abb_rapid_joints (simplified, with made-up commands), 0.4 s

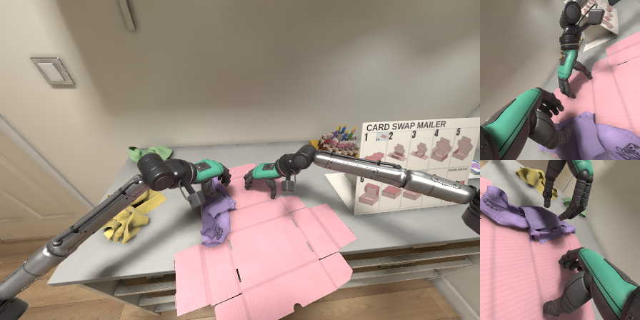R joints 78 55 -88 101 85 -42 -16, 509 -125 16, 1 1 -100, 52 86 1, 80, tips 17 -3 124, 21 93 125, 5 91 124, -12 94 122, -27 95 107. L joints 41 37 -44 118 46 -62 8, 479 19 85, 15 -15 -98, -64 74 -21, 37, tips 15 -21 124, 21 -73 125, 4 -72 125, -13 -73 122, -28 -75 109. Torso joints 230. Base. Head -6 33. Camera 147 -8 489, 75 -9 -66, -10 -99 1
T_ROB_R: MoveAbsJ [77.8,54.6,-87.7,101.4,85.0,-41.7,-16.0], v10, fine, tool0;
T_ROB_R: g_MoveTo 79.9;
T_ROB_R: Set_thumb [16.6,-2.8,124.1];
T_ROB_R: Set_index [21.2,93.3,125.2];
T_ROB_R: Set_middle [4.6,90.9,124.4];
T_ROB_R: Set_ring [-12.4,93.9,121.9];
T_ROB_R: Set_little [-27.5,94.9,107.0];
T_ROB_L: MoveAbsJ [41.3,37.2,-44.2,118.4,46.0,-62.2,7.6], v10, fine, tool0;
T_ROB_L: g_MoveTo 36.5;
T_ROB_L: Set_thumb [15.1,-20.9,124.2];
T_ROB_L: Set_index [21.3,-72.6,124.9];
T_ROB_L: Set_middle [4.2,-72.3,125.2];
T_ROB_L: Set_ring [-12.6,-73.4,121.6];
T_ROB_L: Set_little [-27.9,-74.7,109.0];
Set_torso [230.2];
Set_base [0.0,0.0,0.0];
Set_head [-5.8,33.2];

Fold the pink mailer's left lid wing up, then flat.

T_ROB_R: MoveAbsJ [76.9,54.0,-88.3,100.0,84.9,-41.1,-16.8], v30, fine, tool0;
T_ROB_R: g_MoveTo 76.5;
T_ROB_R: Set_thumb [14.6,1.5,124.8];
T_ROB_R: Set_index [20.3,93.3,125.3];
T_ROB_R: Set_middle [3.7,92.6,125.4];
T_ROB_R: Set_ring [-12.4,94.1,121.9];
T_ROB_R: Set_little [-27.4,94.8,107.0];
T_ROB_L: MoveAbsJ [41.8,36.6,-44.3,117.1,46.5,-62.1,6.9], v20, fine, tool0;
T_ROB_L: g_MoveTo 36.4;
T_ROB_L: Set_index [21.3,-72.7,124.9];
T_ROB_L: Set_middle [4.2,-72.4,125.2];
T_ROB_L: Set_ring [-12.7,-73.4,121.6];
T_ROB_L: Set_little [-27.9,-74.9,109.0];
Set_base [0.1,0.0,0.0];
Set_head [-5.7,33.2];
